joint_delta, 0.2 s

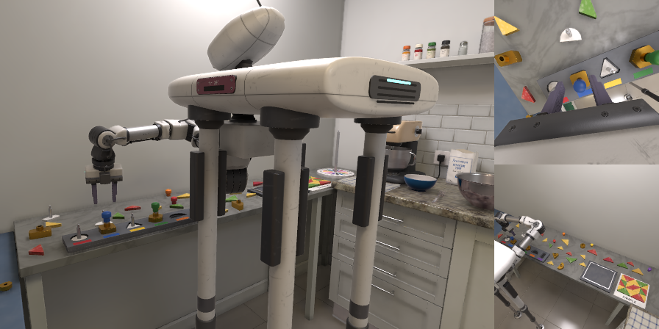R joints 18 109 -83 119 -81 90 -69, 577 286 994, 20 -2 -98, -16 -99 -1, 48. Torso joints 622. Base. Camera -514 539 1320, 76 -62 -19, -63 -78 2

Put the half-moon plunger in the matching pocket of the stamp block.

R513466477409514498448480 B500500500
